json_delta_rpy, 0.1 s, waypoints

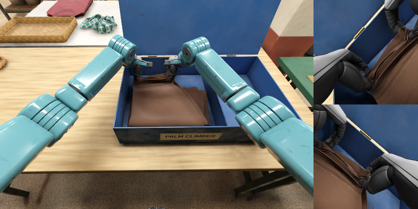R 676 -62 44, -9 15 -98, 99 16 -6, 2, tips 16 43 121, 21 60 123, 4 60 124. L 677 87 45, -6 1 -100, -100 8 6, 19, tips 14 -29 124, 21 -63 125, 4 -63 125. Base. Head 0 52. Camera 158 0 517, 61 0 -79, 0 -100 0

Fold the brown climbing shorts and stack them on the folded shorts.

{"right": {"position": {"x": -0.2, "y": -0.2, "z": -0.2}, "rotation": {"roll": 0.1, "pitch": 0.6, "yaw": -0.1}, "grip": 0.06, "thumb": {"thumb_x": -1.3, "thumb_y": -3.8, "thumb_z": 2.6}, "index": {"index_x": 0.0, "index_y": 1.8, "index_z": 0.9}, "middle": {"middle_x": 0.0, "middle_y": -1.0, "middle_z": -0.2}}, "left": {"position": {"x": 0.3, "y": -0.5, "z": -0.9}, "grip": 0.18, "thumb": {"thumb_x": -0.5, "thumb_y": -1.8, "thumb_z": 0.6}, "index": {"index_x": 0.1, "index_y": -0.5, "index_z": 0.0}, "middle": {"middle_x": 0.0, "middle_y": 0.1, "middle_z": 0.0}}, "base": {"forward": 0.3, "left": -0.2, "turn_left": 0.0}, "head": {"pan": 0.0, "tilt": -0.3}}
